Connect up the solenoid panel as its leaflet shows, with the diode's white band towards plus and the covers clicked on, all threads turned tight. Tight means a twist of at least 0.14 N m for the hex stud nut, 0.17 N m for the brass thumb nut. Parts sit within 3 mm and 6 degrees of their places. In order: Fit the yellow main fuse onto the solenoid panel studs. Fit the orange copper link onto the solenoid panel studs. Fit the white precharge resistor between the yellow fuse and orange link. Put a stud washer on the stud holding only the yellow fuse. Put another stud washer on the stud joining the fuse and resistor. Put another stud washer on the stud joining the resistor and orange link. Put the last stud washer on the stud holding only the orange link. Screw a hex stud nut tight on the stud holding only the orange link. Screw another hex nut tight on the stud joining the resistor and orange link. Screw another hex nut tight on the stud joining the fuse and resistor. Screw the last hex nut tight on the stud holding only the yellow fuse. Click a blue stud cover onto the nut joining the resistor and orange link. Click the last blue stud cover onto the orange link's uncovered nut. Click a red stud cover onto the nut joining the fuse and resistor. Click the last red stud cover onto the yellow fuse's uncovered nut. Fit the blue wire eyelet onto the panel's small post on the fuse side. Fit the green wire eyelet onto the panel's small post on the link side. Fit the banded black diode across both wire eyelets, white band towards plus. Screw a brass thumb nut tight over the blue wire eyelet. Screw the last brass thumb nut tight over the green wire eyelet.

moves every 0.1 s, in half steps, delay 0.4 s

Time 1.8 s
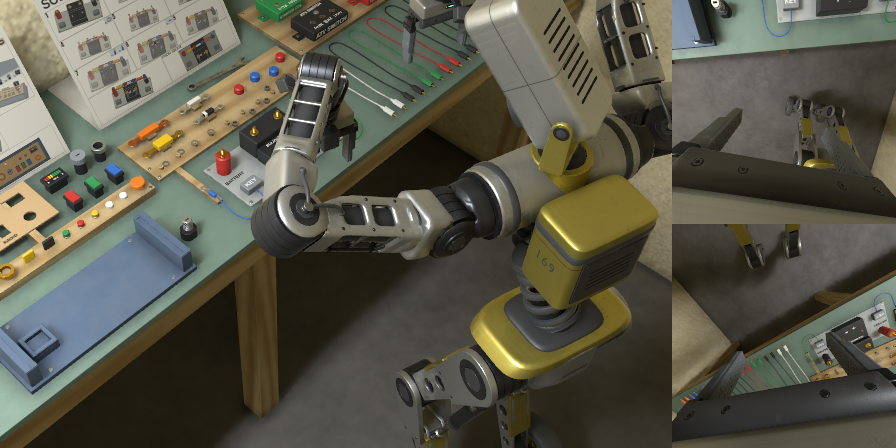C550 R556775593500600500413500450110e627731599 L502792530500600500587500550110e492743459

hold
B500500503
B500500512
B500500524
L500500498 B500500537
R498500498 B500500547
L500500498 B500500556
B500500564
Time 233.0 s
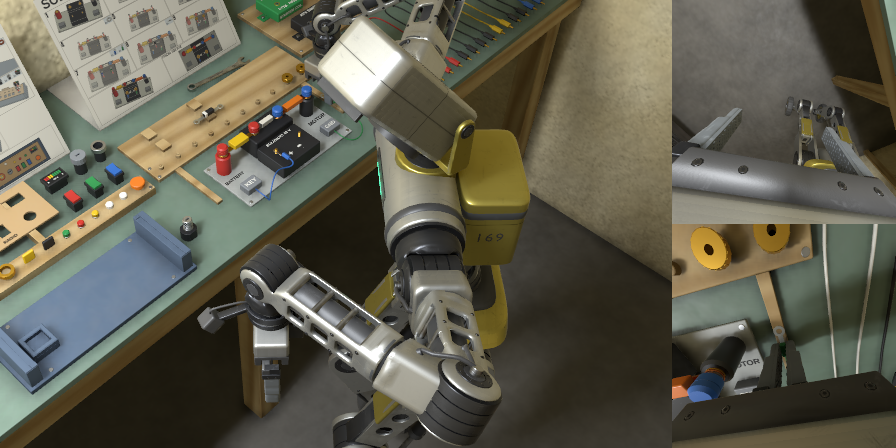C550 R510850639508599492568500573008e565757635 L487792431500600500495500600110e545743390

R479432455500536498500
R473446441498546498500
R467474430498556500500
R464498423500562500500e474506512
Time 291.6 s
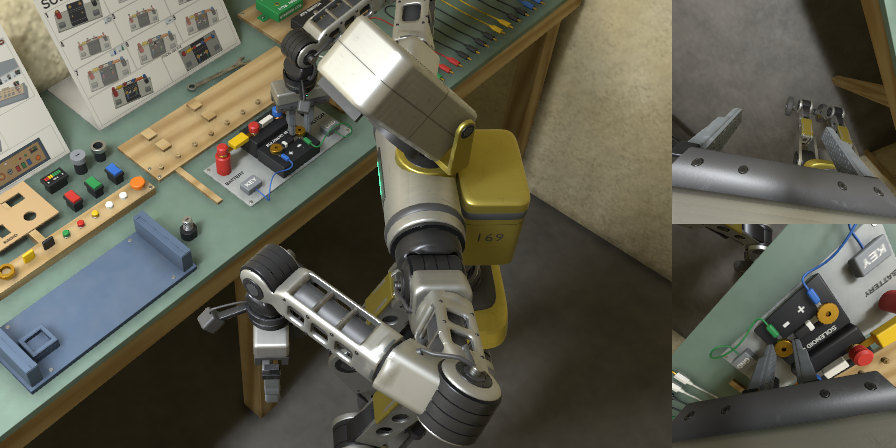C550 R492839603500600500403500476024e549760640 L487792431500600500495500600110e545743390

R500500500500612498500
R500500500500614500500
R500500500500614500500e502506502
R500500500500612500500
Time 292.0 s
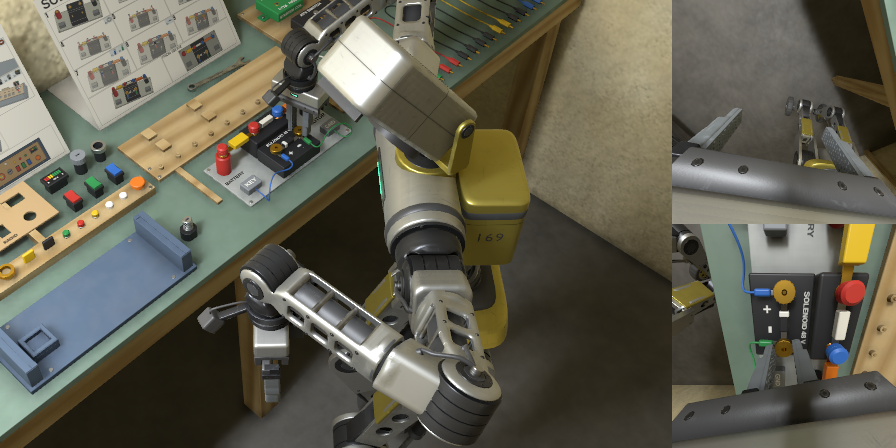C550 R492839603500600500418500557024e550761640 L487792431500600500495500600110e545743390

R500500500500612500500
R500500500498612500500
R500500500498612500500
R500500500500612500500
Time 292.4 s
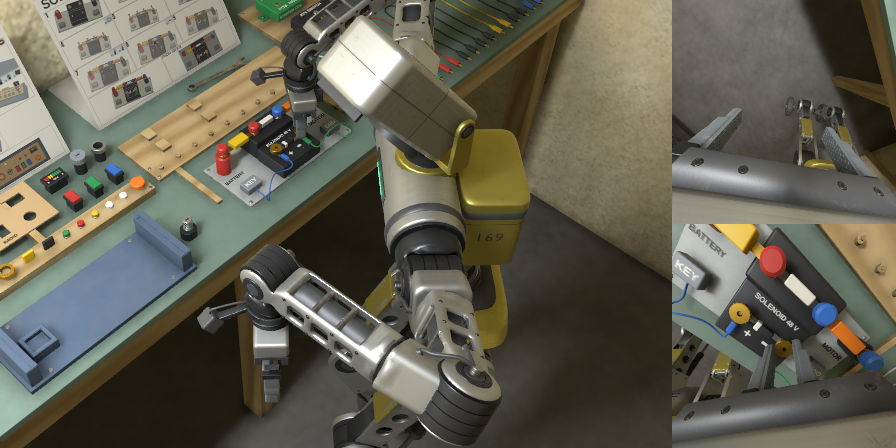C550 R492839603500600500489500599024e550761640 L487792431500600500495500600110e545743390

R500500500500606500500
R500500500500566500500
R500500500500524500500
hold
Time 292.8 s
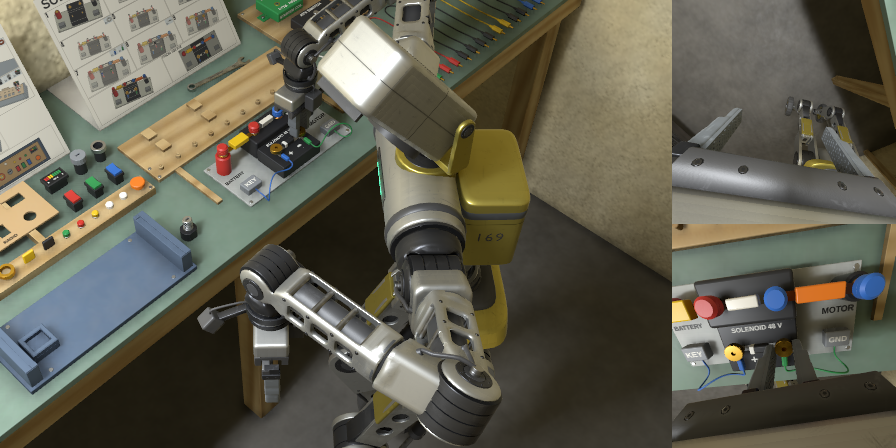C550 R492839603500600500567500574024e550761640 L487792431500600500495500600110e545743390

hold
R500500500500496500510
R500500500500486500505
R500498500500448500500e504506501
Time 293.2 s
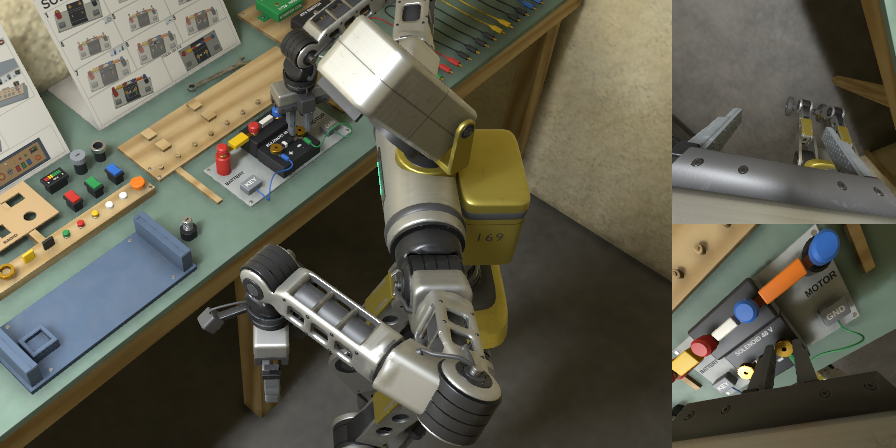C550 R492839603500600500591500541024e549761640 L487792431500600500495500600110e545743390

R500496500500408500500
R500496500500390500500
R500498500500388500500
R500500500500388500500
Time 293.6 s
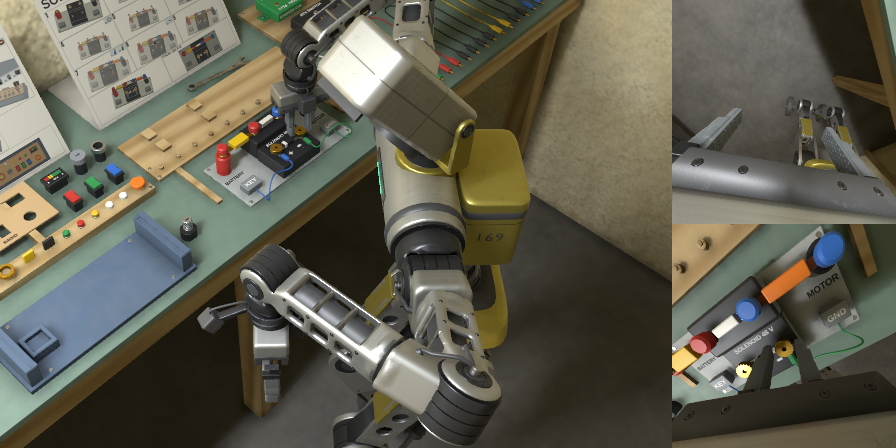C550 R492839603500600500587500550029e549761640 L487792431500600500495500600110e545743390

R500500500500388500500
R500500500500388500500
R500500500500388500500e500504500
R500500500500388500500
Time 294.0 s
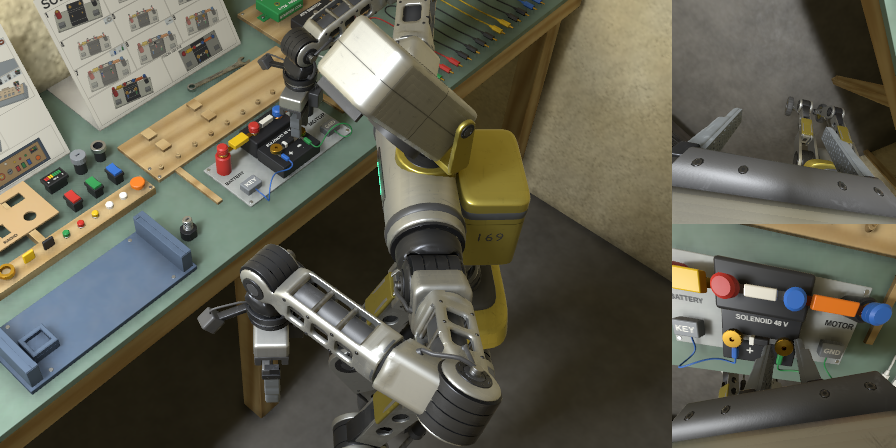C550 R492838603500600500523500597029e550761640 L487792431500600500495500600110e545743390

R500500500500388500500
R500500500500388500500
R500500500500386500500
R500500500500386500500e500502500
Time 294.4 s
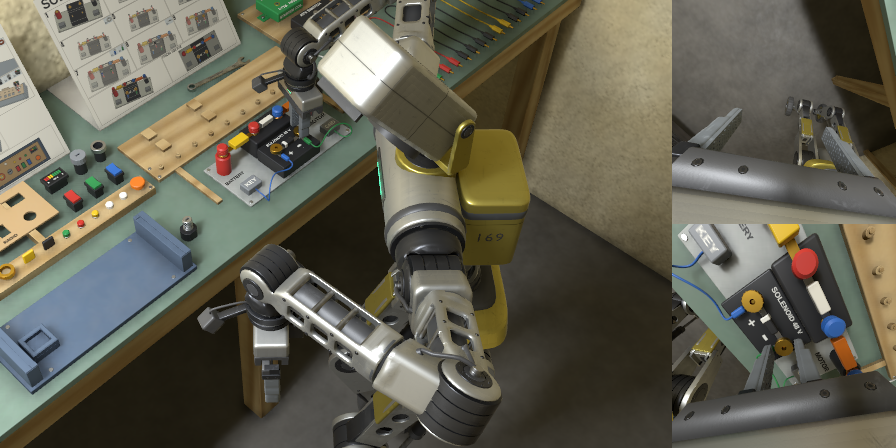C550 R492838603500600500442500582029e550761640 L487792431500600500495500600110e545743390

R500500500500388500500
R500500500500388500500
R500500500500388500500
R500500500500388500500
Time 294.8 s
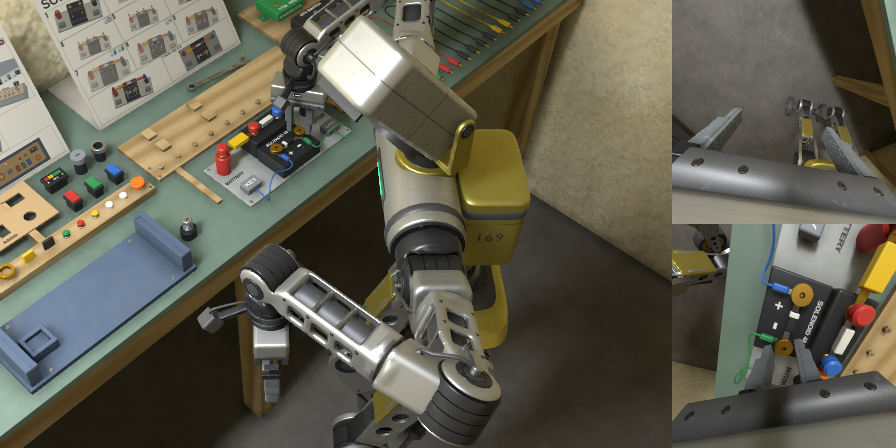C550 R492838603500600500400500510029e550760640 L487792431500600500495500600110e545743390

R500500500500388500500e502504502
R500500500500388500500
R500500500500388500500
R500502500500388500500
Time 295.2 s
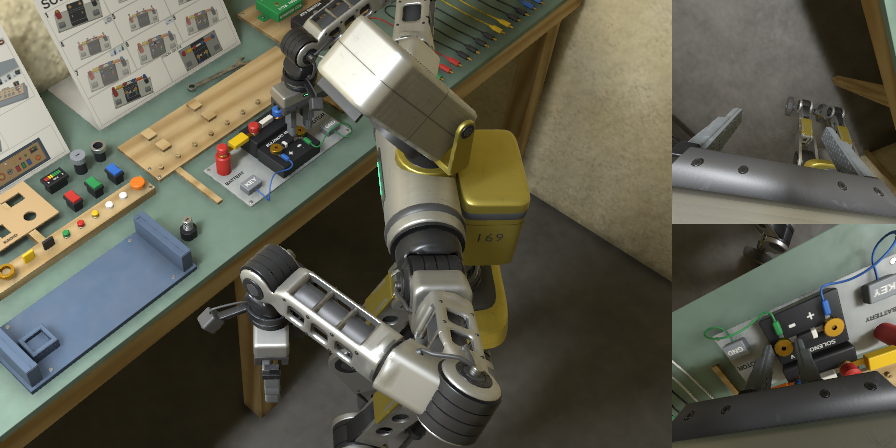C550 R492838603500600500427500432029e550760640 L487792431500600500495500600110e545743390

R500506500500396500500
R500504502500434500500
R500502500500476500500
R500500500
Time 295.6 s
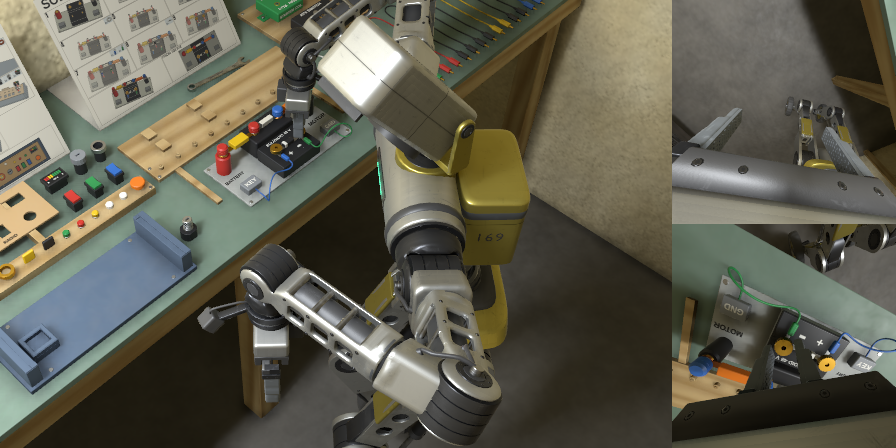C550 R492838603500600500503500400029e550761640 L487792431500600500495500600110e545743390

hold
R500500500500504500471
R500500500500518500500
R500500500500538500500
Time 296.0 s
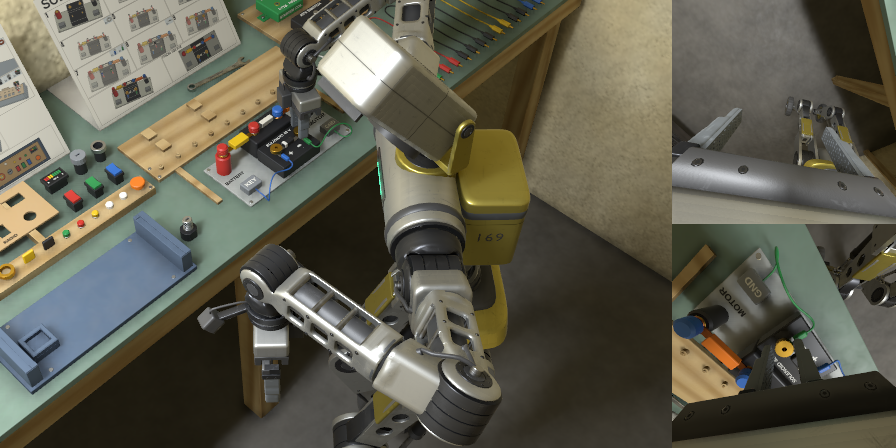C550 R492839603500600500542500409029e549760640 L487792431500600500495500600110e545743390

R500500500500572500500e504506501
R500500500500602500500
R500500500500616500500
R500500500500618500500
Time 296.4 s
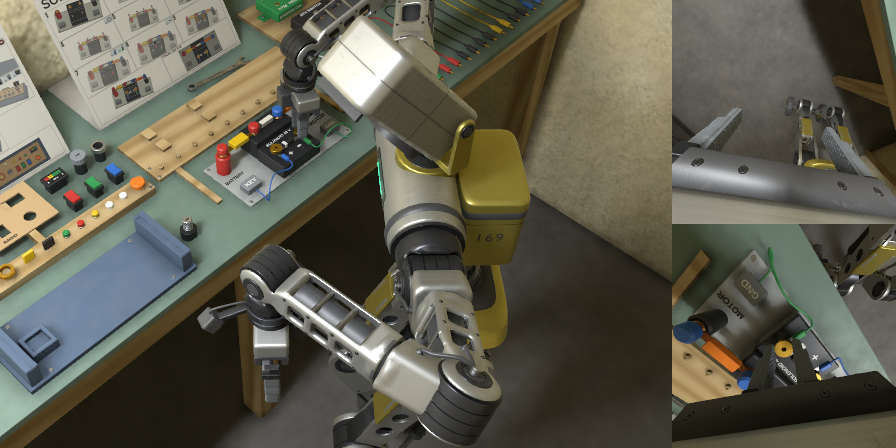C550 R492839603500600500533500406024e549760640 L487792431500600500495500600110e545743390

R500500500500618500500
R500500500500618500500
R500500500500618500500
R500500500500616500500e502506502
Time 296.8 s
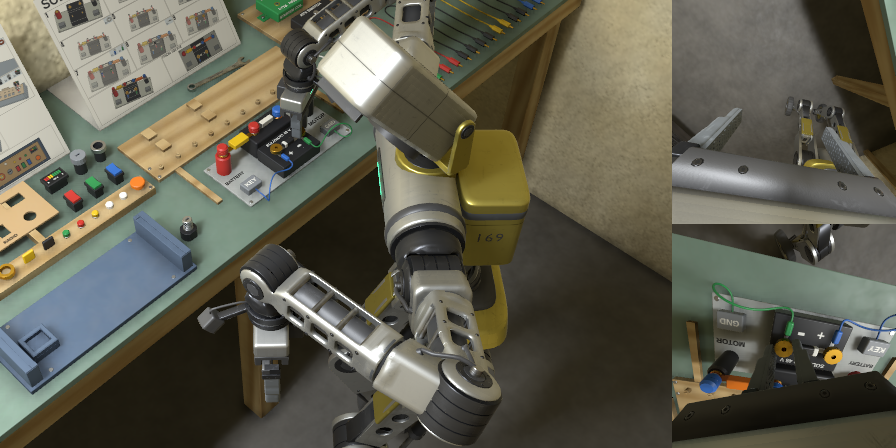C550 R492839603500600500459500409024e550761640 L487792431500600500495500600110e545743390

R500500500500616500500
R500500500500618500500
R500500500500618500500
R500500500498618500500
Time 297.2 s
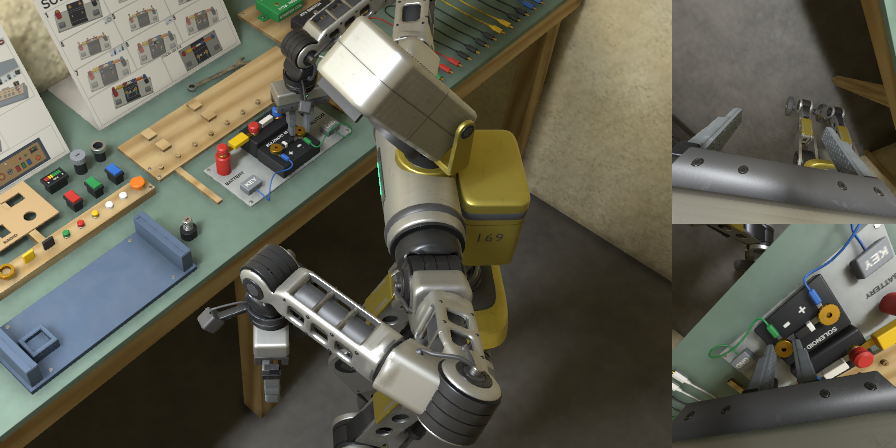C550 R492839603500600500403500475024e549760640 L487792431500600500495500600110e545743390

R500500500498618500500
R500500500500618498500e500506502
R500500500500618498500
R500500500500618500500
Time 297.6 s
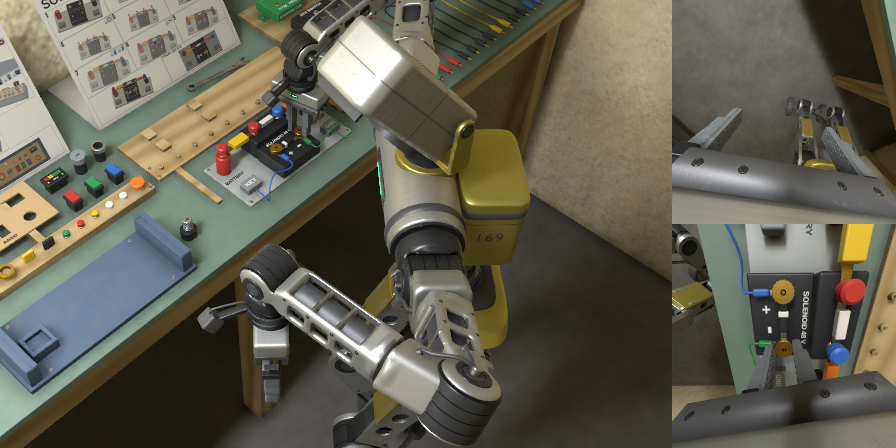C550 R492839603500600500419500559024e549761640 L487792431500600500495500600110e545743390

R500500500500618500500
R500500500498618500500
R500500500498618500500e502504500
R500500500500618500500
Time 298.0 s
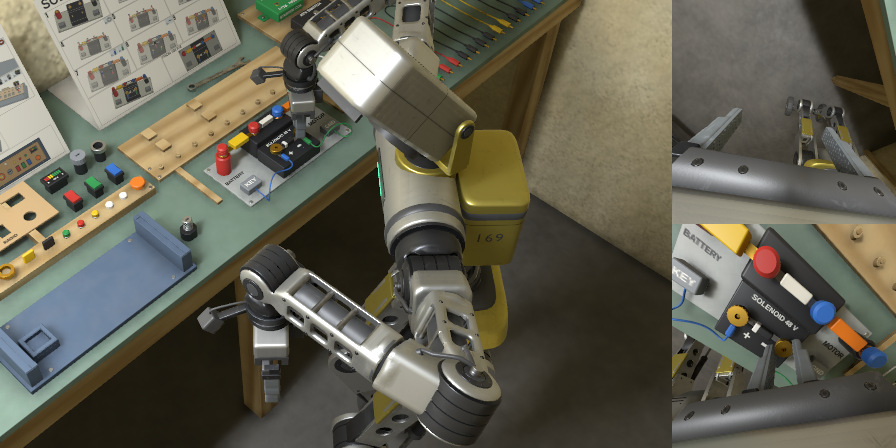C550 R492839603500600500506500600024e550761640 L487792431500600500495500600110e545743390

R500500500500618500500
R500500500500616500500
R500500500500616500500
R500500500500610500500
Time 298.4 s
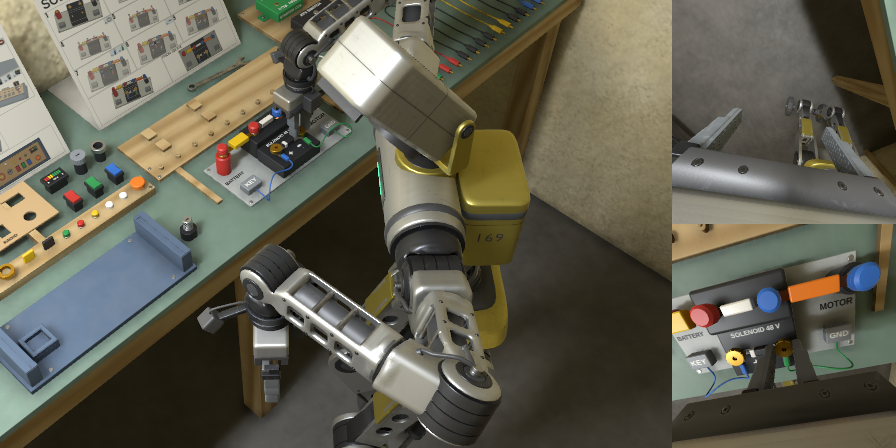C550 R492839603500600500575500566024e550762640 L487792431500600500495500600110e545743390

R500500500500570500500
hold
hold
hold
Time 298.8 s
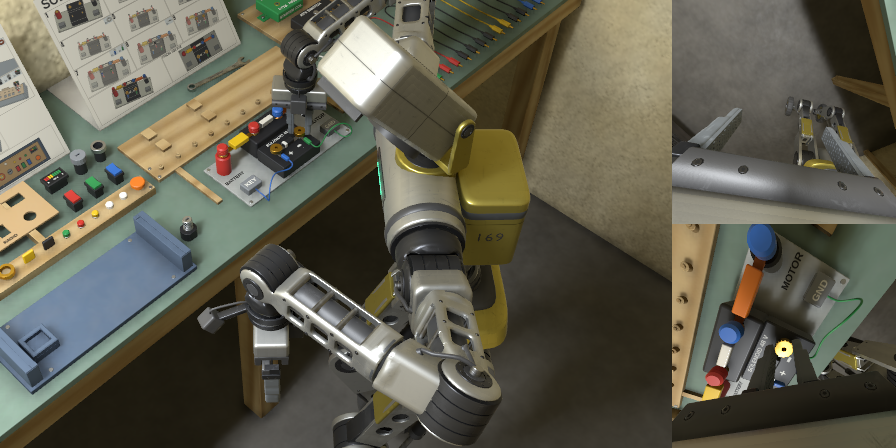C550 R492839603500600500599500485024e549761640 L487792431500600500495500600110e545743390

R500498500500482500510
R500498500500460500505e504506501
R500496500500428500500
R500496500500398500500
